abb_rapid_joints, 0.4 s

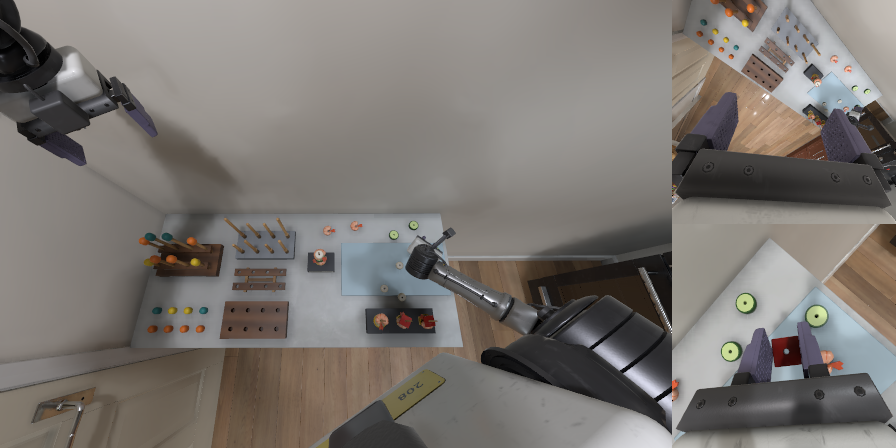R joints -25 31 -15 107 -22 -78 -78, 257 -424 104, 24 -62 -74, -93 -37 0, 31. L joints 107 26 -92 79 -76 98 -127, 593 134 637, 0 0 -100, 0 -100 0, 94. Torso joints 742. Base. Head -30 69. Camera 208 -28 925, 31 -18 -93, -50 -86 0
T_ROB_R: MoveAbsJ [-25.0,31.3,-15.3,106.8,-22.1,-78.4,-78.1], vmax, fine, tool0;
T_ROB_R: g_MoveTo 30.8;
T_ROB_L: MoveAbsJ [106.5,26.3,-92.3,78.8,-76.4,97.8,-126.9], vmax, fine, tool0;
T_ROB_L: g_MoveTo 94.0;
Set_torso [742.3];
Set_base [0.0,0.0,0.0];
Set_head [-30.1,68.7];

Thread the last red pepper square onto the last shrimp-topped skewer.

T_ROB_R: MoveAbsJ [-30.2,27.9,-23.4,119.2,-31.9,-86.3,-79.4], vmax, fine, tool0;
T_ROB_R: g_MoveTo 28.7;
Set_base [-0.2,0.1,0.0];
